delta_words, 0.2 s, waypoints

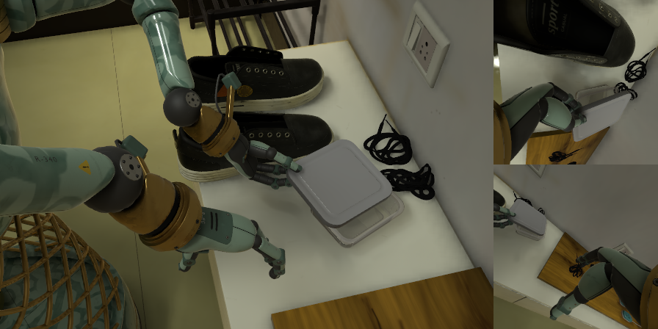R -17 527 276, 0 100 0, 100 0 1, 81, tips 13 -10 103, 18 89 104, 3 90 105. L 76 648 502, 96 6 -26, 6 -100 0, 0, tips 13 -33 104, 19 -42 105, 3 -43 104. Camera 747, 0 78 62, 100 0 0

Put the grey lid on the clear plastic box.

R right 0 tipaway 0 L right 23 down 5 near 4 tipleft 4t502484493i498509495m500505498
